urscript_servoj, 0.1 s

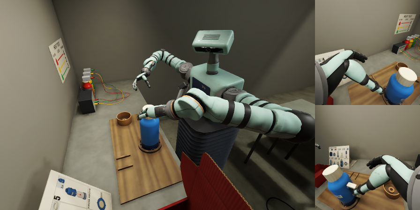R joints 70 96 -51 134 -103 29 -99, 446 -141 310, -1 83 -56, 100 0 -1, 73, tips 12 -4 105, 18 82 105, 4 82 105. L joints 96 97 -70 106 144 -54 47, 502 235 373, -10 -68 -72, -99 14 0, 81, tips 13 11 103, 18 -89 104, 3 -90 105. Torso joints 223. Base. Camera 639 661 707, -29 -79 -54, -94 34 1
servoj([1.2177, 1.6748, -0.8964, 2.3344, -1.7943, 0.5132, -1.7203]) # right
rq_move(23) # right
set_thumb([0.012, -0.004, 0.105]) # right
set_index([0.018, 0.082, 0.105]) # right
set_middle([0.004, 0.082, 0.105]) # right
servoj([1.6701, 1.6943, -1.2245, 1.8571, 2.5092, -0.9394, 0.8263]) # left
rq_move(0) # left
set_thumb([0.013, 0.011, 0.103]) # left
set_index([0.018, -0.089, 0.104]) # left
set_middle([0.003, -0.090, 0.105]) # left
set_torso([0.223])
set_base([0.000, 0.000, 0.0000])

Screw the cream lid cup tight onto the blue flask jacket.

servoj([1.2180, 1.6736, -0.8972, 2.3325, -1.7935, 0.5144, -1.7225]) # right
set_thumb([0.012, -0.004, 0.104]) # right
set_middle([0.004, 0.083, 0.105]) # right
servoj([1.6470, 1.7496, -1.2253, 1.8622, 2.5045, -0.8786, 0.8657]) # left
set_index([0.017, -0.089, 0.104]) # left
set_base([0.000, 0.000, 0.0004])
